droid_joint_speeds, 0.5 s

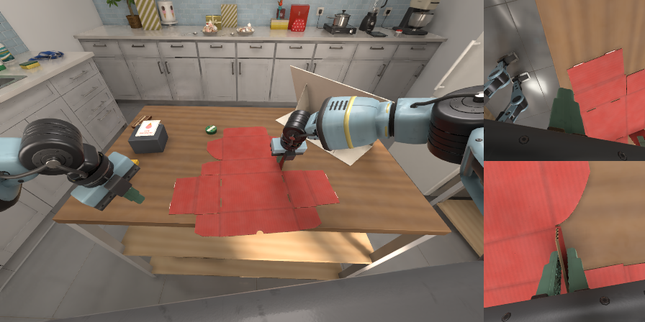R joints 114 30 -122 81 -96 52 -122, 615 -217 39, 31 0 -95, -4 -100 -1, 11. L joints 106 60 -90 123 -93 76 -62, 424 227 141, 13 -19 -97, 81 -55 21, 0. Torso joints 473. Base. Head -7 46. Camera 148 -8 534, 69 -8 -72, -11 -99 0

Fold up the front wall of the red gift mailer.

[0.24, 0.12, 0.02, 0.32, 0.02, 0.17, 0.14, 0.56, 0.00, -0.54, -0.06, 0.21, -0.13, 0.06, 1.18, 1.00, 0.000, 0.000, 0.000, 0.000, 0.00, 0.00]
